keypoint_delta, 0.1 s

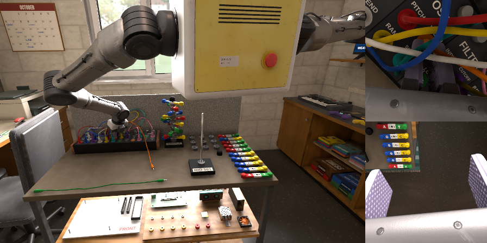R 446 57 1024, 0 100 0, 97 0 25, 94. L -386 440 973, -37 87 32, 67 1 74, 10. Camera 528, 0 36 93, 100 1 0

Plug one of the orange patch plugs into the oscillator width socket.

R500500500 L499509498495502491509502506
